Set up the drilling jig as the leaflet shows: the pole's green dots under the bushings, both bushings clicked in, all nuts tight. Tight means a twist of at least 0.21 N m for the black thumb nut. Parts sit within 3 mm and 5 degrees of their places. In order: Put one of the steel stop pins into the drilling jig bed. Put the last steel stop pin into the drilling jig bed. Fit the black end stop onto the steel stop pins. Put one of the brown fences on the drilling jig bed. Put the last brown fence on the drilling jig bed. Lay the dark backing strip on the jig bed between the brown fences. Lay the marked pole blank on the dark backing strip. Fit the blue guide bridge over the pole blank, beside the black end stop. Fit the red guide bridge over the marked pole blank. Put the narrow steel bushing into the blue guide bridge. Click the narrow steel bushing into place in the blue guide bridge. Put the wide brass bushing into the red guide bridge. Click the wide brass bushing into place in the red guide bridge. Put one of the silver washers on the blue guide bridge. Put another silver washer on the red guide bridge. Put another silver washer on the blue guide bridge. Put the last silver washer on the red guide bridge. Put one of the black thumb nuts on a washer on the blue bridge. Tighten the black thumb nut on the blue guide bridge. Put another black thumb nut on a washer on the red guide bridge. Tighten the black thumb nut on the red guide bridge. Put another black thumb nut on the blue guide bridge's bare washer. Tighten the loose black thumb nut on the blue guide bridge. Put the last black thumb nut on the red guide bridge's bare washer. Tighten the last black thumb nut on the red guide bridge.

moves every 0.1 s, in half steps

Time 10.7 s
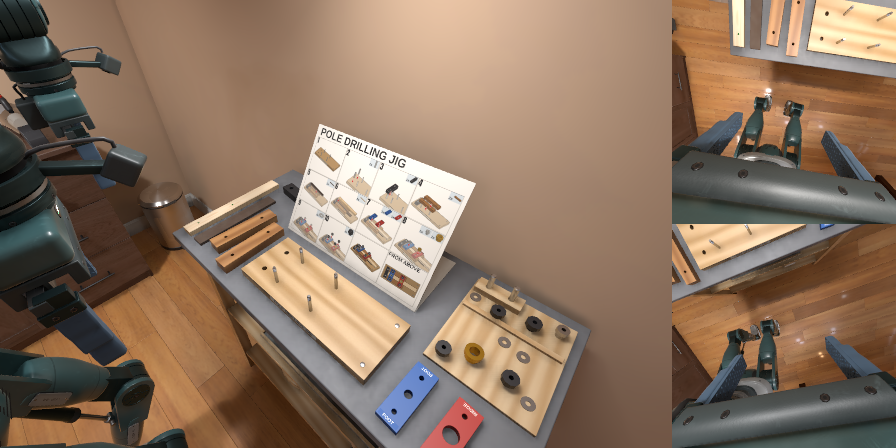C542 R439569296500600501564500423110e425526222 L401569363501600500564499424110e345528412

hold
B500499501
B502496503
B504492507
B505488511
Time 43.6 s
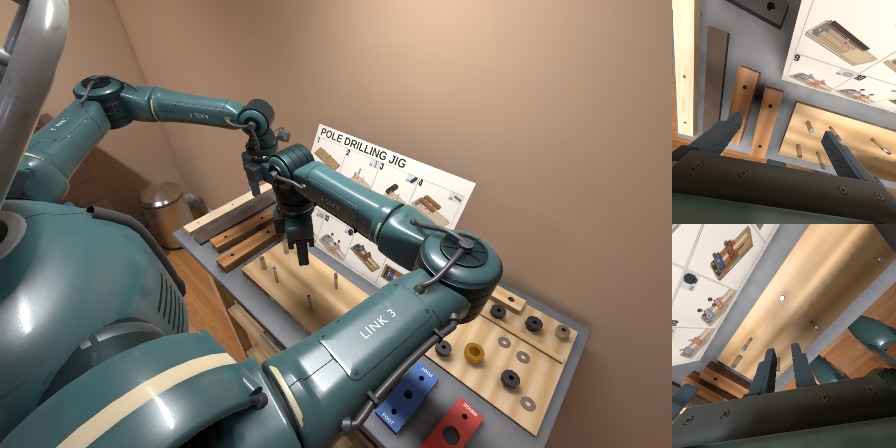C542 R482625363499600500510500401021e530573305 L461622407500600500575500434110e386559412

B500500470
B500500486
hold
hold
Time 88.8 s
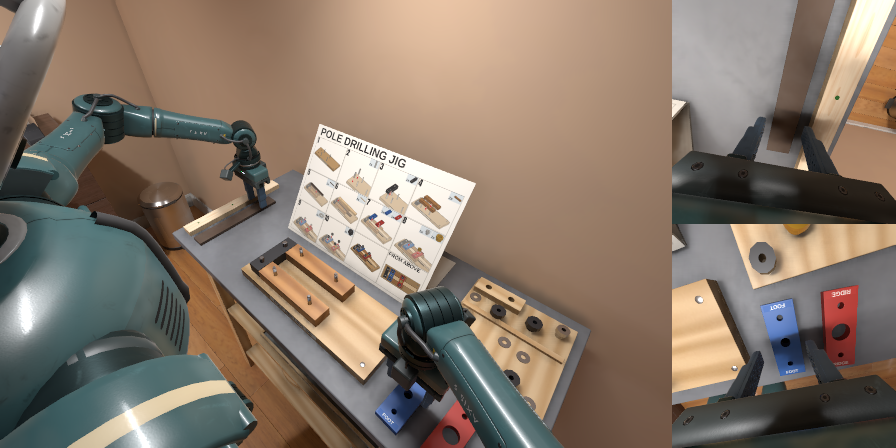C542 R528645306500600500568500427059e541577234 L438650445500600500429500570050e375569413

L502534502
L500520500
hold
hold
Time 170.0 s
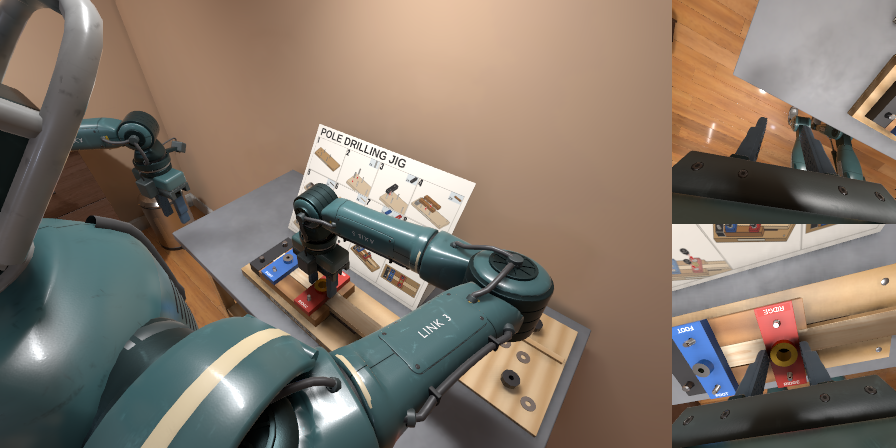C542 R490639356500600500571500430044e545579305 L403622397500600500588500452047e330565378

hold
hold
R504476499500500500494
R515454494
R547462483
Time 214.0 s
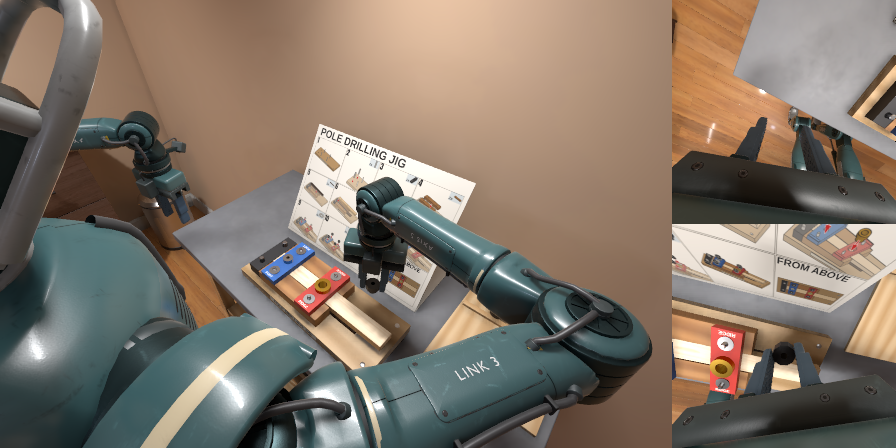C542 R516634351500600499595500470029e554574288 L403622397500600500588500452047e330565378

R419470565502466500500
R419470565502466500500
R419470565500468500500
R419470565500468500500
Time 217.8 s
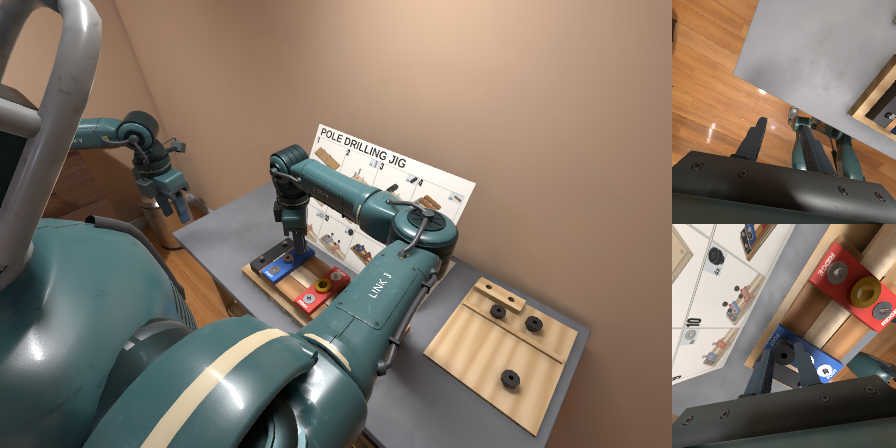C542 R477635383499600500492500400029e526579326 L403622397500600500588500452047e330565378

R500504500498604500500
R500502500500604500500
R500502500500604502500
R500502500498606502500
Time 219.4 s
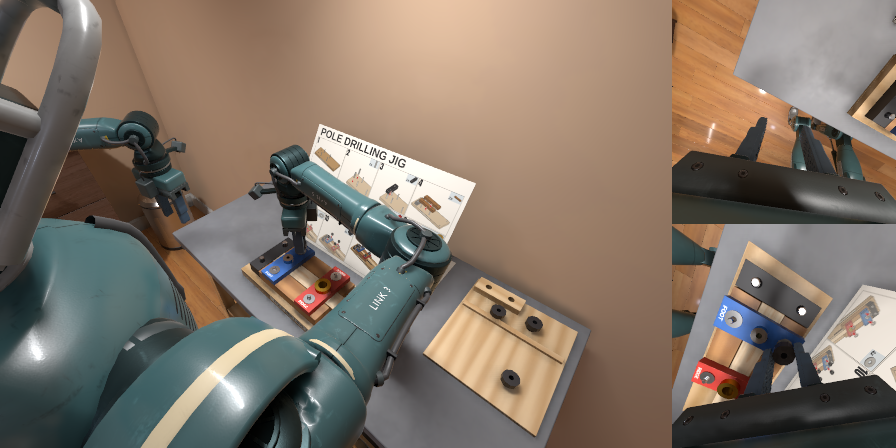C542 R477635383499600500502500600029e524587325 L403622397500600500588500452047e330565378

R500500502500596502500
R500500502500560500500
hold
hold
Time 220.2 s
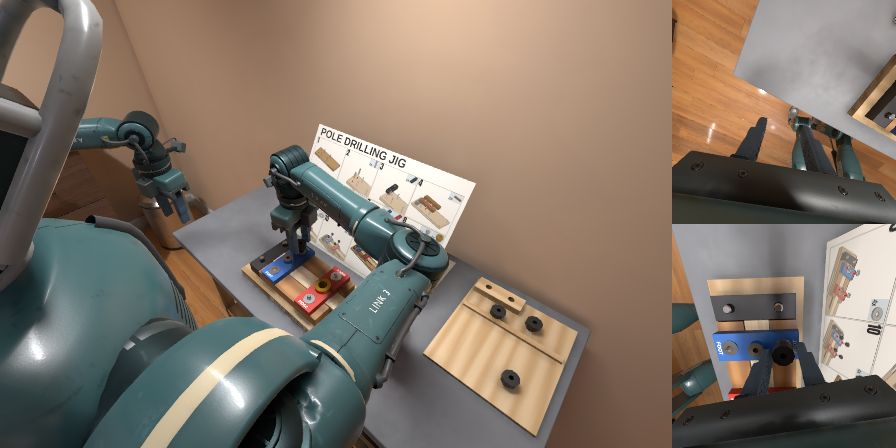C542 R477636383499600500555500583035e524588325 L403622397500600500588500452047e330565378

hold
R498500500500474500500
R498500500500430500500
R500500500500402500500
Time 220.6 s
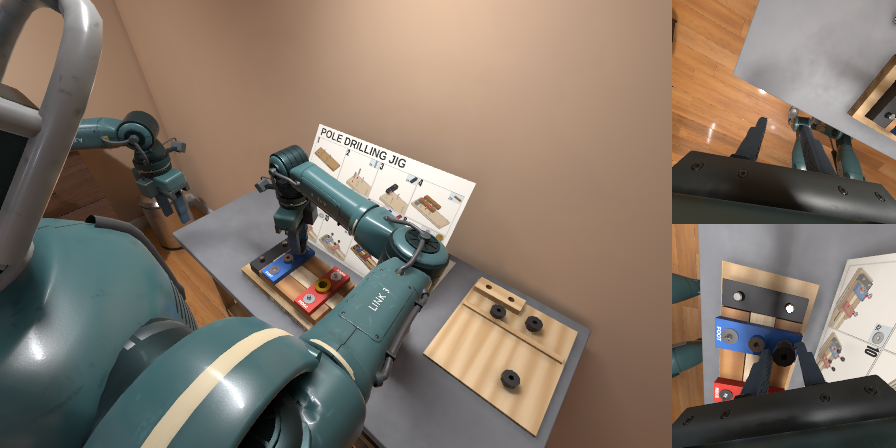C542 R477636383499600500523500597035e524587325 L403622397500600500588500452047e330565378

R502500500500394500500
R500500500500392500500
R500500500502392500500
R500500500502392500500
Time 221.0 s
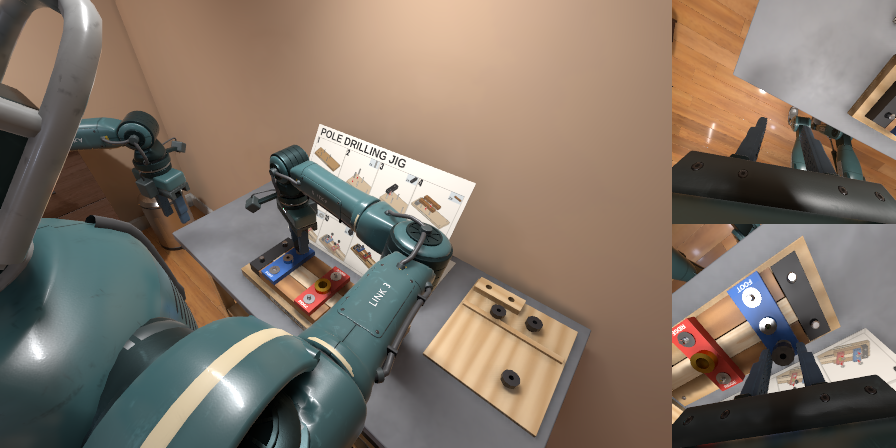C542 R477636383499600500444500583035e524584326 L403622397500600500588500452047e330565378

R500500500500392500500
R502500500500392500500
R500500500502392500500
R500500500502392500500
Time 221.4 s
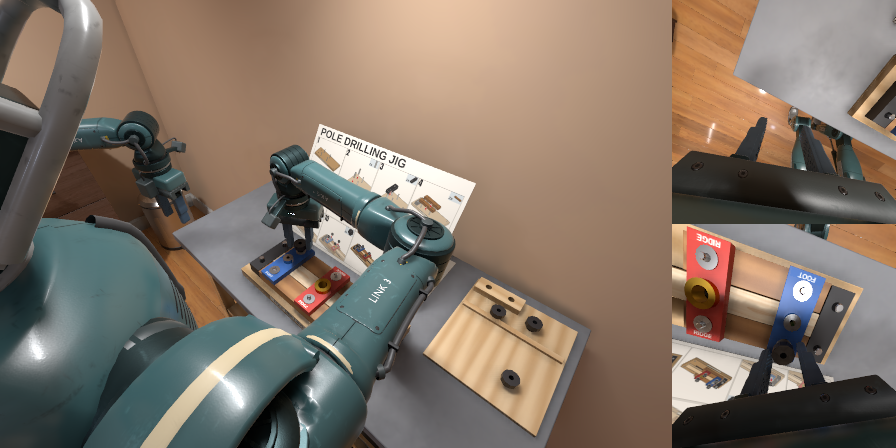C542 R477635383499600500401499515035e525582326 L403622397500600500588500452047e330565378

R500500500500392500500
R500500500500392500500
R500500500502392500500
R500500498502392500500
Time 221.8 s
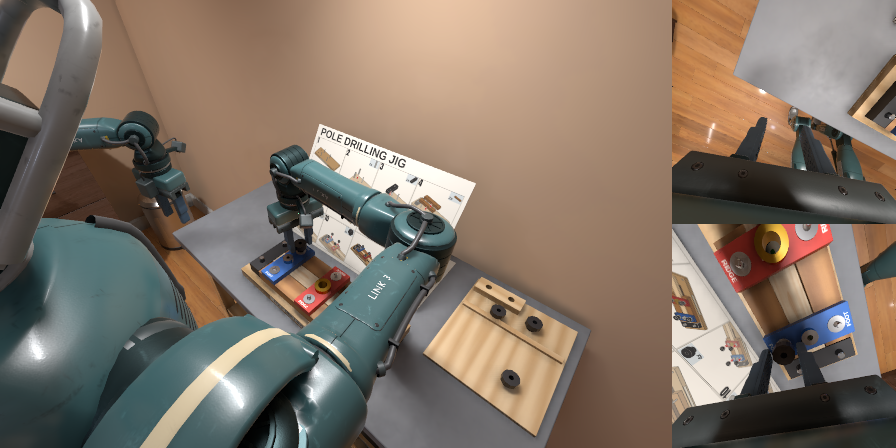C542 R477635383499600500422499437035e525580326 L403622397500600500588500452047e330565378

R500500500500392500500
R500500500500392500500
R500500500502392500500
R500500500502392500500
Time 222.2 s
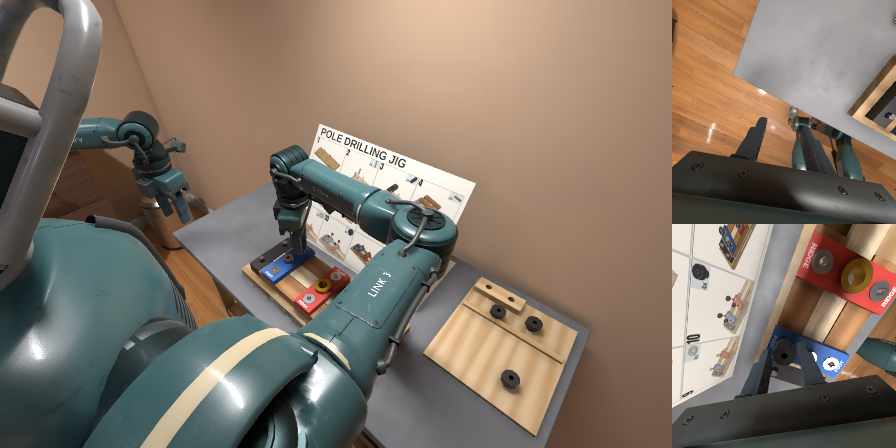C542 R477635383499600500494500400035e525578326 L403622397500600500588500452047e330565378

R500500500500392500500
R500500500500392500500
R500500500500392500500
R500500500502392500500
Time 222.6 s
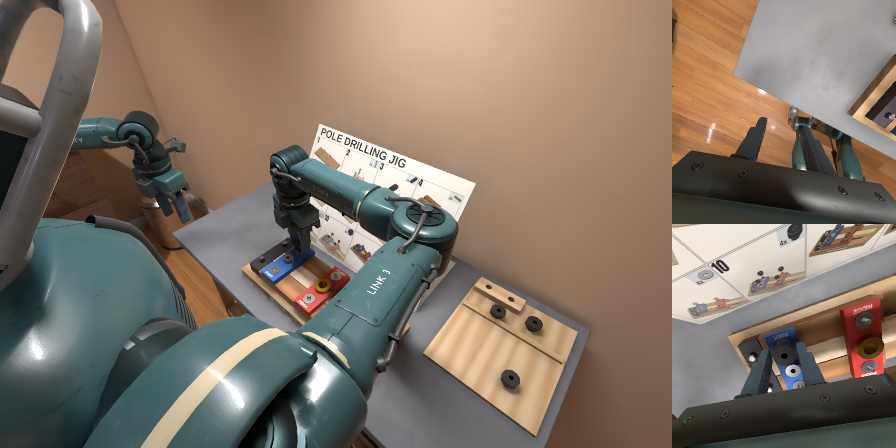C542 R477635383499600500569501428035e525577326 L403622397500600500588500452047e330565378

R500500500502392500500
R502500500500392500500
R500500500500392500500
R500500500502392500500
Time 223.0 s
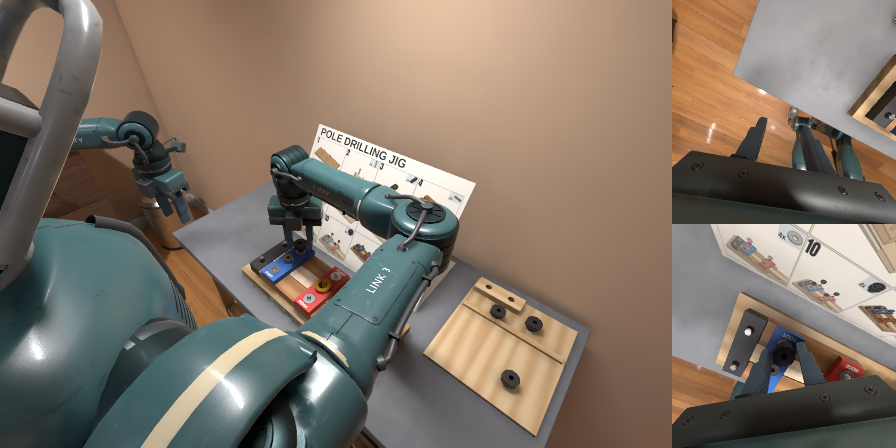C542 R477635383499600500600501492035e526576326 L403622397500600500588500452047e330565378

R500500500502390500500
R500500500500416498500
R500500500500460498500
hold
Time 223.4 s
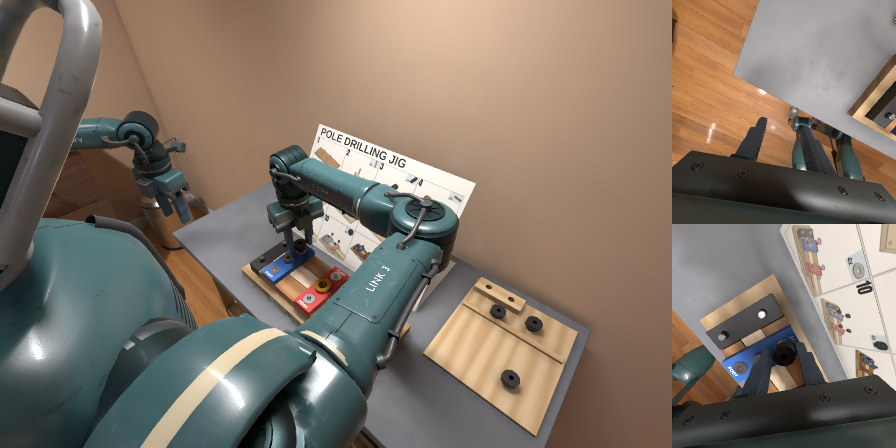C542 R477635383499600500587501550035e525575326 L403622397500600500588500452047e330565378

hold
R500500500500502500465
hold
hold
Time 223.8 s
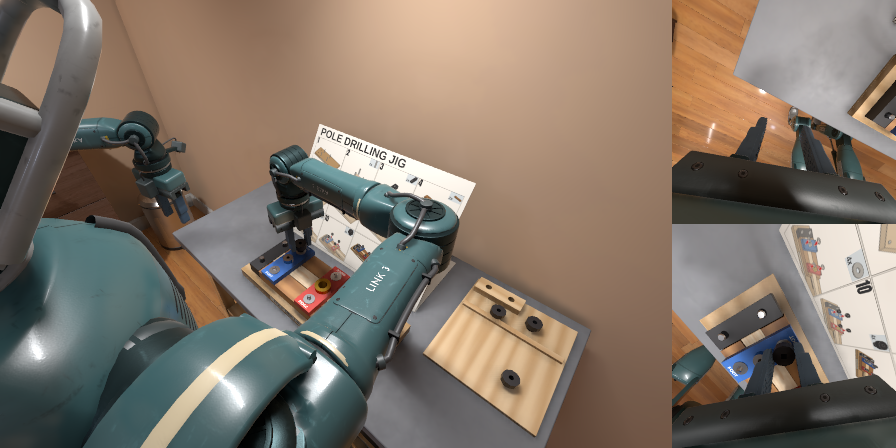C542 R477635383499600500587501549028e525575326 L403622397500600500588500452047e330565378

hold
R500500500500508500500
R500500500500546500500
R500500500500586500500
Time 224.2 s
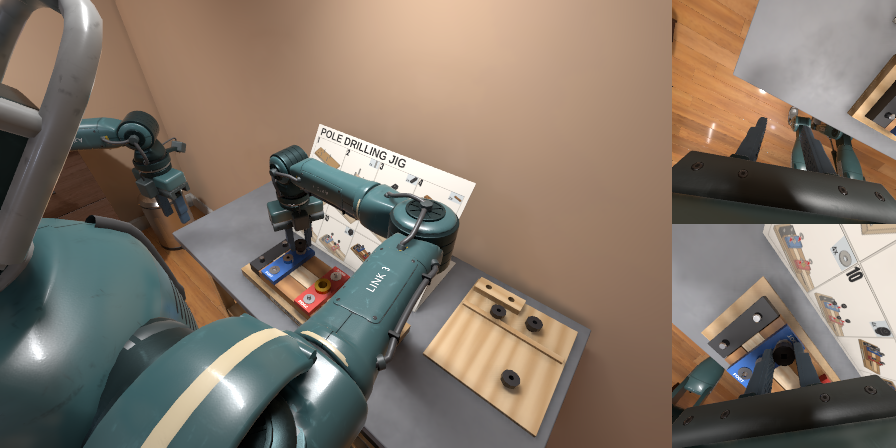C542 R477635383499600500596501526028e526575326 L403622397500600500588500452047e330565378

R500500500500604502500
R500500500498608502500
R500500500498608500500
R500500500500608500500
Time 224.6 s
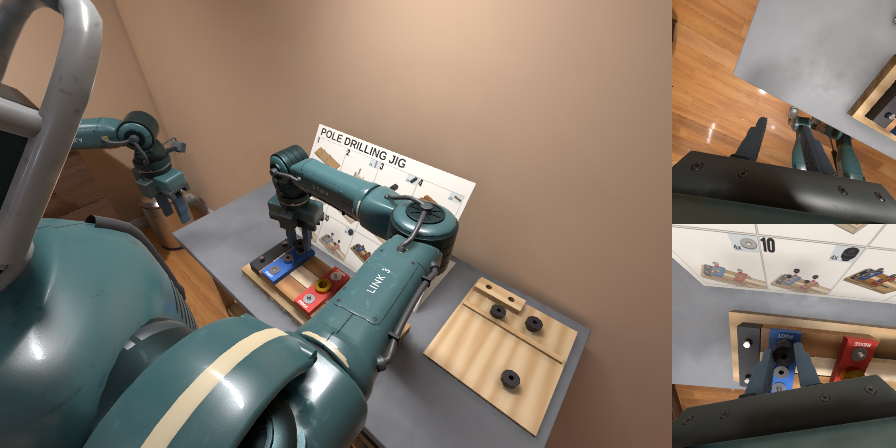C542 R477635383499600500590501457028e525576326 L403622397500600500588500452047e330565378

R500500500500608500500
R500500500500608500500
R500500500500608500500
R500500500500608500500
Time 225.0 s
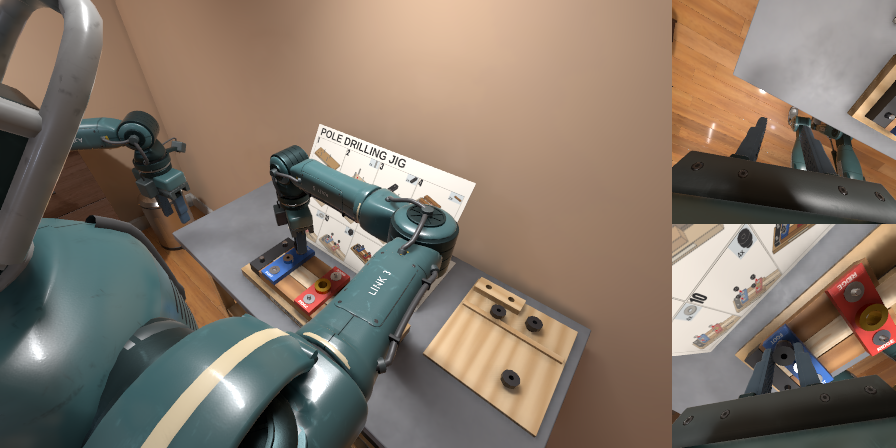C542 R477636383499600500519500402028e526577326 L403622397500600500588500452047e330565378

R500500500500610500500
R498500500498608502500
R498500502498608502500
R498498502500608502500
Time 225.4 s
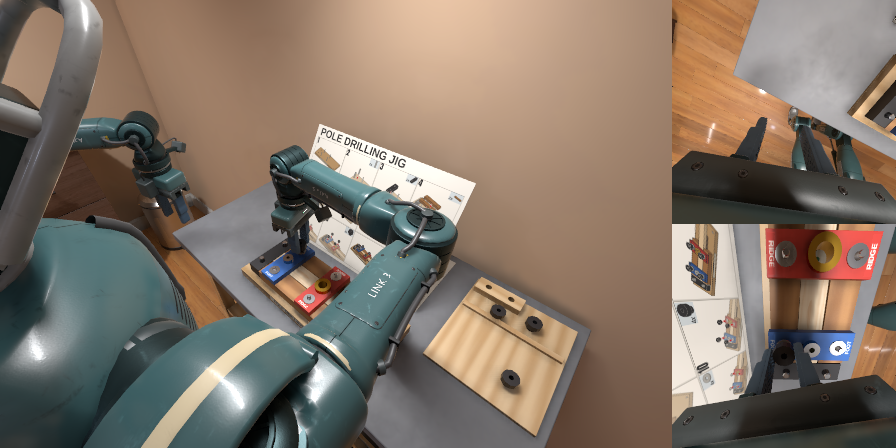C542 R477636383499600500440499420028e525579326 L403622397500600500588500452047e330565378

R500498502500608500500
R500498502500608500500
R500498502500608500500
R500498502500608502500
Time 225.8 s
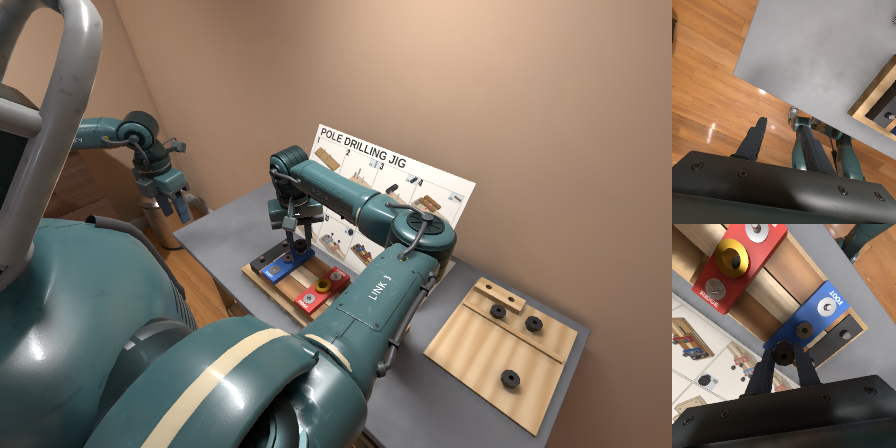C542 R477636383499600500401499490028e525580326 L403622397500600500588500452047e330565378

R500498502500608502500
R500498502500610500500
R500498502500608500500
R500498502500608500500
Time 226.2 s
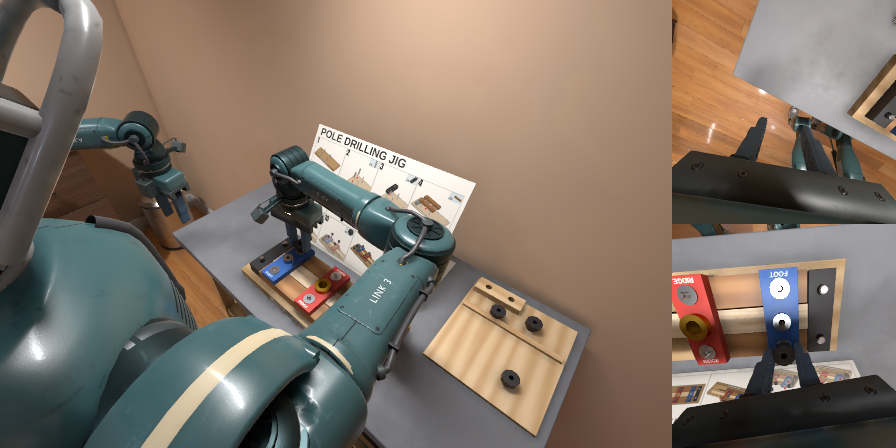C542 R477636383499600500419499559028e525582326 L403622397500600500588500452047e330565378

R500498502500608500500
R500498502500608500500
R500498502500608500500
R500498502500608502500
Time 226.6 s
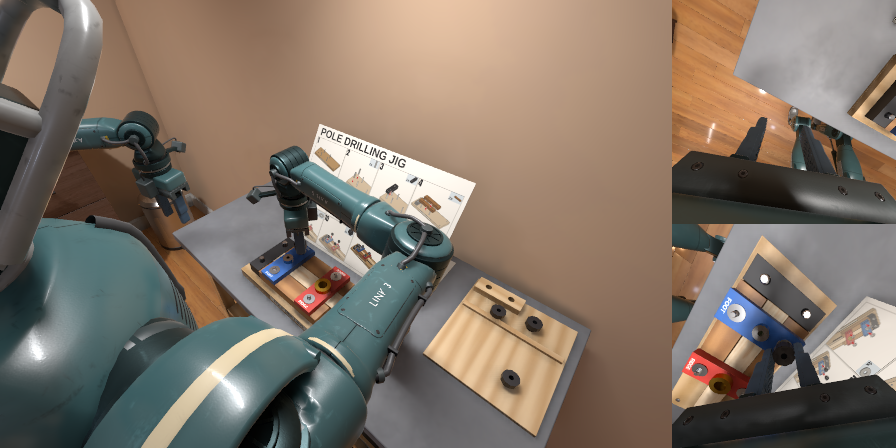C542 R477636383499600500499500600028e525584325 L403622397500600500588500452047e330565378

R500498502500608502500
R500498502498602500500
R500498502498562500500
R500498502500520500500
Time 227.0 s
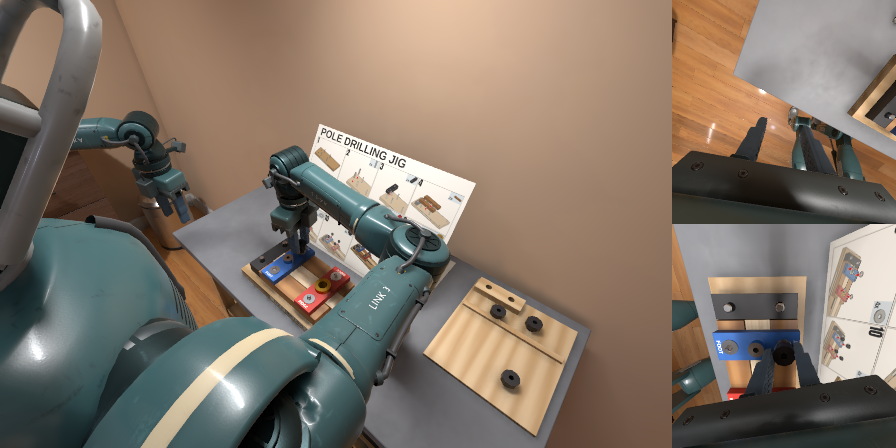C542 R477636383500600499555501584027e524586325 L403622397500600500588500452047e330565378

hold
hold
R500498502502500500510
R500498502502500500507
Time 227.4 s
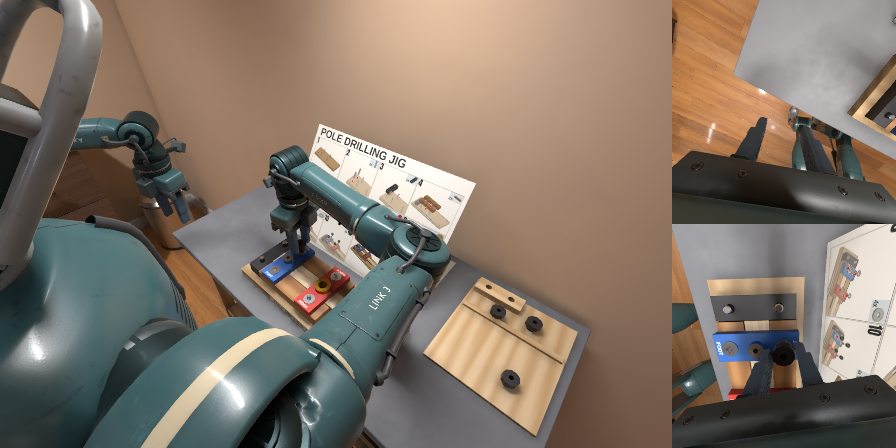C542 R477636383499600500555500583036e524586325 L403622397500600500588500452047e330565378

hold
hold
R500500500500492500500
R500500500500454500500
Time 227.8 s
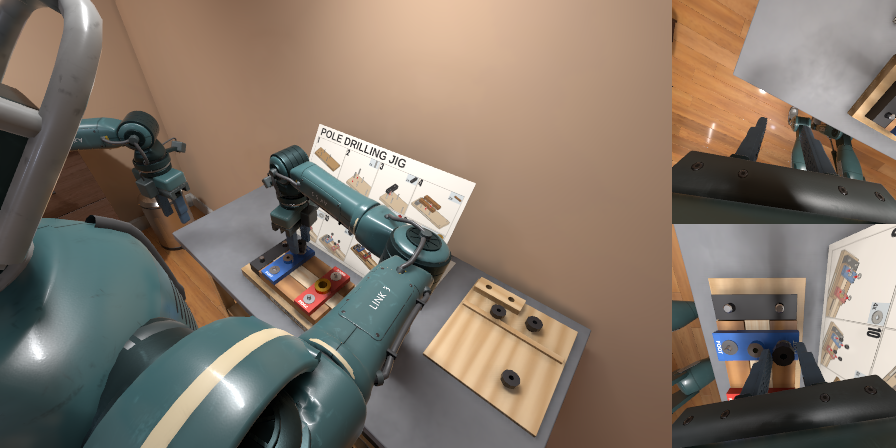C542 R477636383499600500553500585034e524586325 L403622397500600500588500452047e330565378

R500500500500412500500
R500500500500394500500
R500500500500392500500
R500500498500392500500
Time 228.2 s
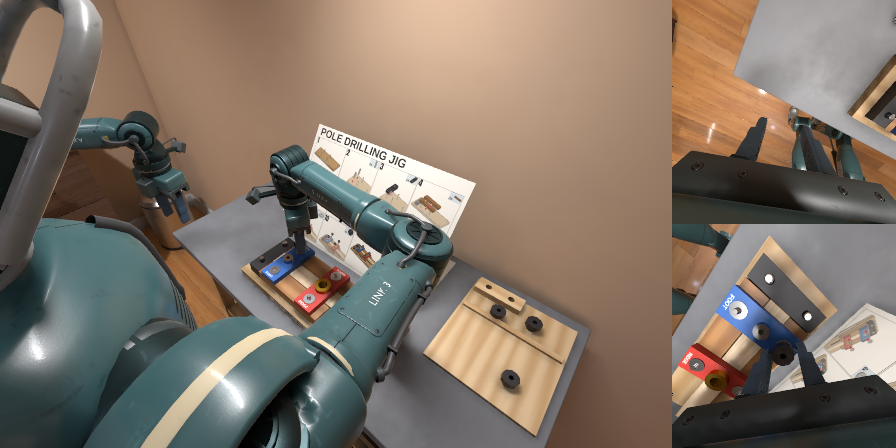C542 R477636383499600500472500596034e524584326 L403622397500600500588500452047e330565378

R500500498502392500500
R500500500502392500500
R500500500500392498500
R500500500500392498500
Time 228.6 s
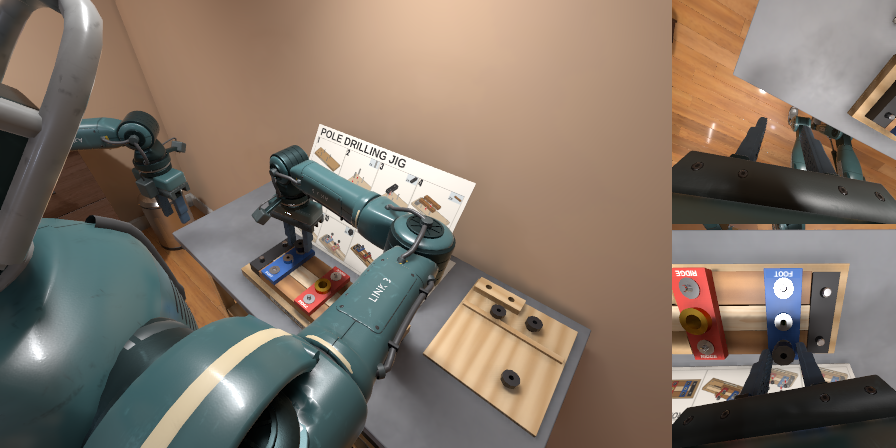C542 R477636383499600500415500553034e525582326 L403622397500600500588500452047e330565378

R500500500502392500500
R500500500502394500500
R500500500500392500500
R500500500500392500500
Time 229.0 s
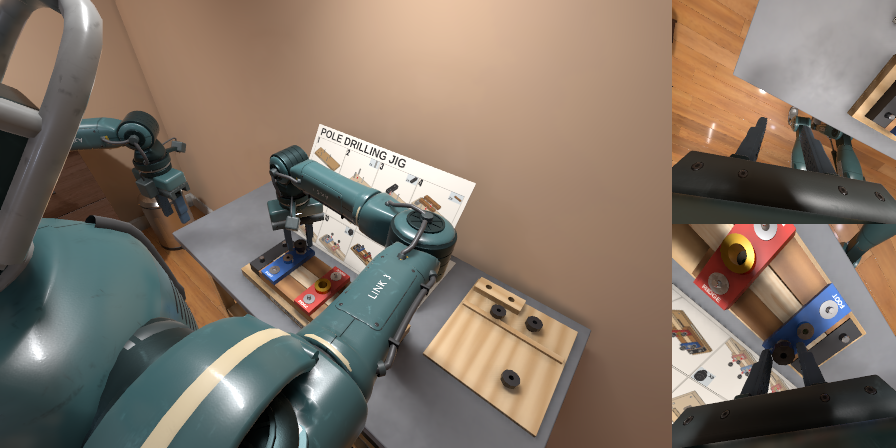C542 R477636383499600500404499473034e525580326 L403622397500600500588500452047e330565378

R500500500500392500500
R500500500500392500500
R500500500500392500500
R500500500502392500500
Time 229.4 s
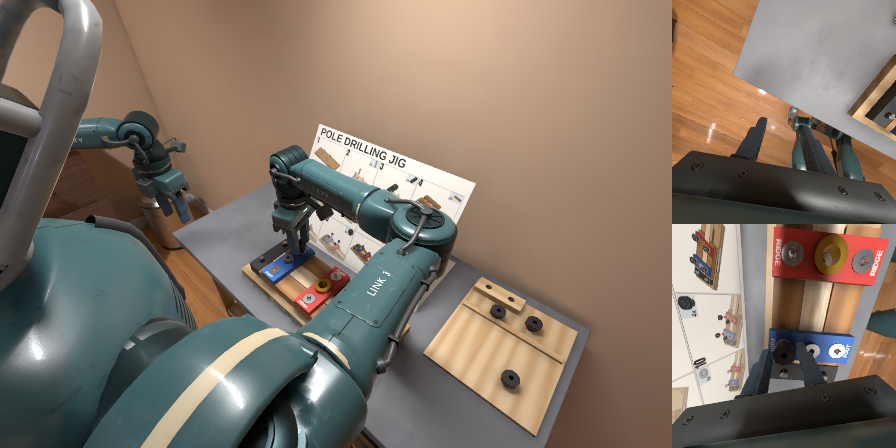C542 R477636383499600500455499411034e525578326 L403622397500600500588500452047e330565378

R500500500502392500500
R502500500500392500500
R500500500500392500500
R500500500500392500500
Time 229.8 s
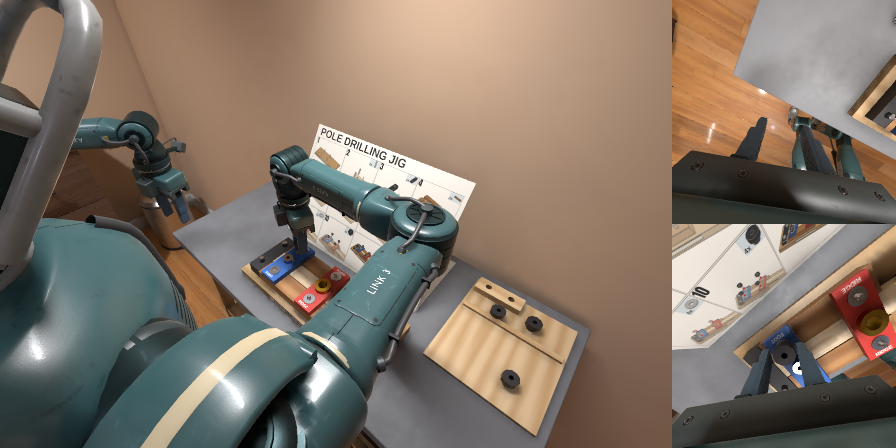C542 R477636383499600500544500410034e525577326 L403622397500600500588500452047e330565378

R500500500500392500500
R500500500500392500500
R500500500502392500500
R500500500502392500500
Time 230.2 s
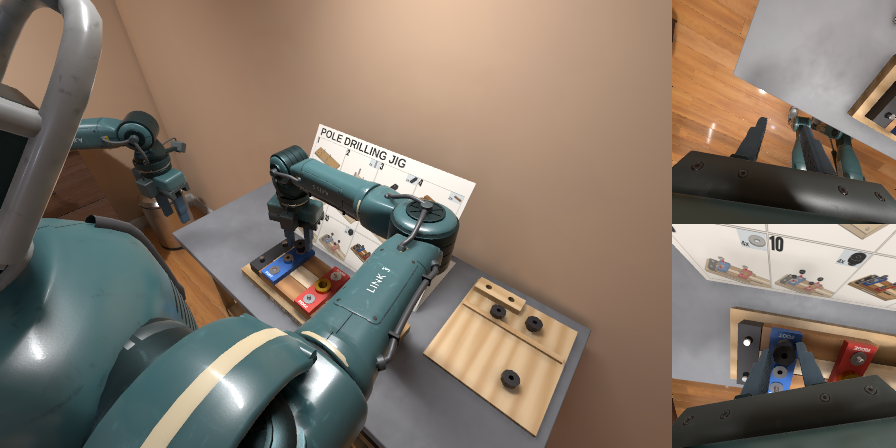C542 R477636383499600500596501472034e526576326 L403622397500600500588500452047e330565378

R500500500500392500500
R500500500500392500500
R500500500500398500500
R500500500500438500500
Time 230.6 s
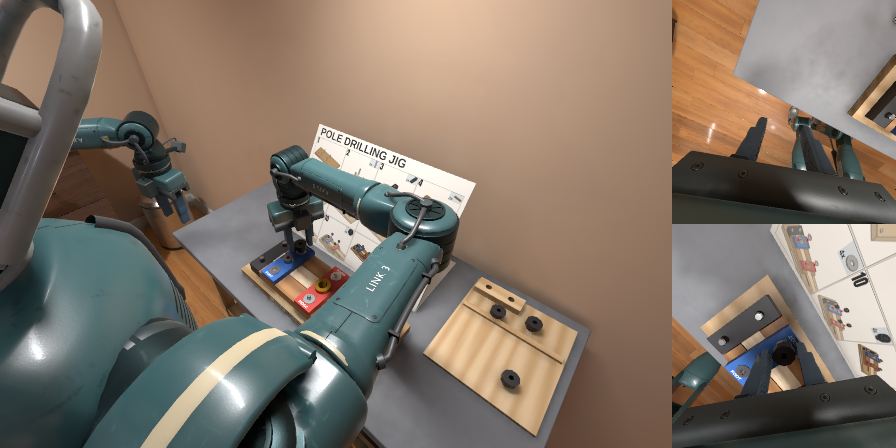C542 R477636383499600500591501541034e526575326 L403622397500600500588500452047e330565378

R500500500500480500500
hold
hold
R500500500500500500466
hold
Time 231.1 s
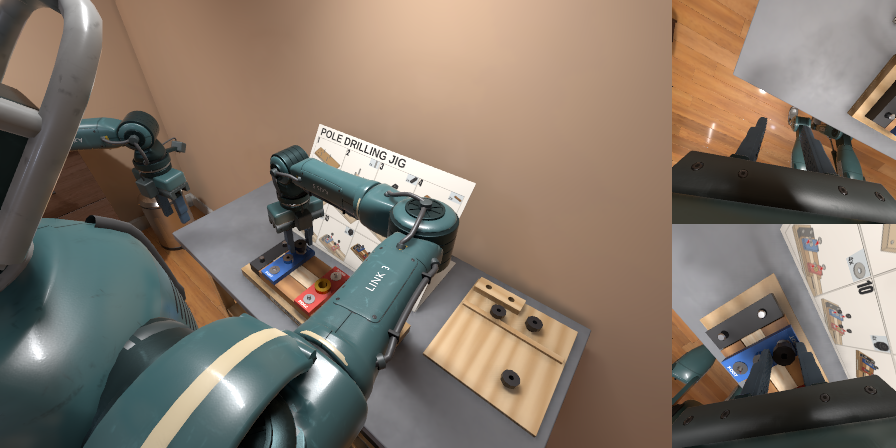C542 R477636383499600500587501549034e525575326 L403622397500600500588500452047e330565378

hold
hold
R500500500500508500500
R500500500500546500500
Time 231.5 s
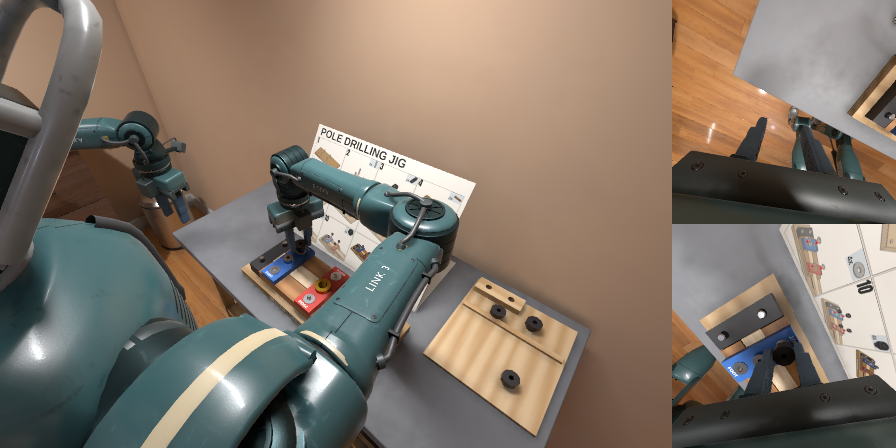C542 R477636383499600500587501549028e525575326 L403622397500600500588500452047e330565378

R500500500500588500500
R500500500500604500500
R500500500500608500500
R500500500498608500500
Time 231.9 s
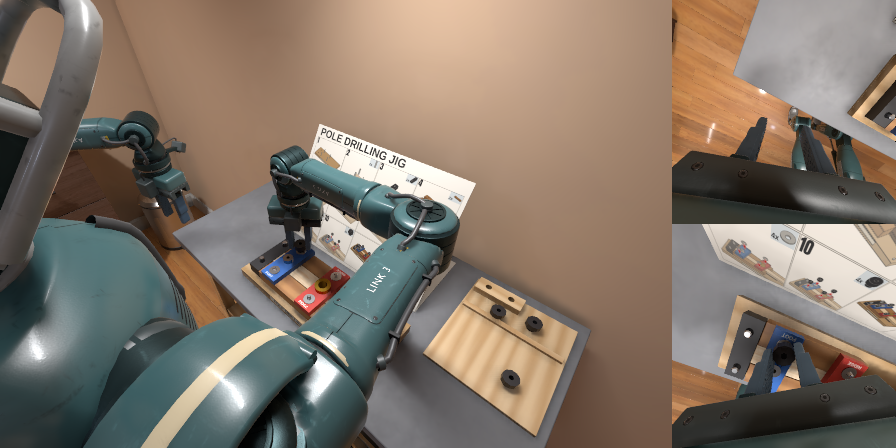C542 R477636383499600500597501476028e526576326 L403622397500600500588500452047e330565378

R500500500498608500500
R500500500500608500500
R500500500500608500500
R500500500498608500500
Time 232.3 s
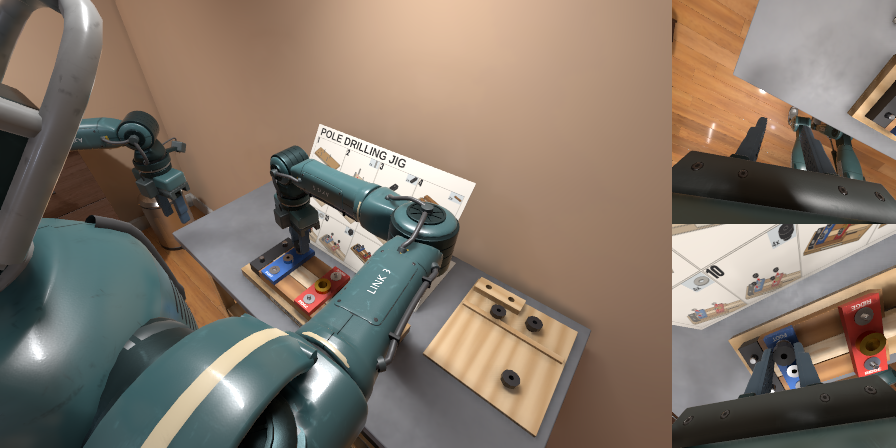C542 R477636383499600500557501418028e526577326 L403622397500600500588500452047e330565378

R498500500498608500500
R498500500500608500500
R498500500500608500500
R500500500498608500500
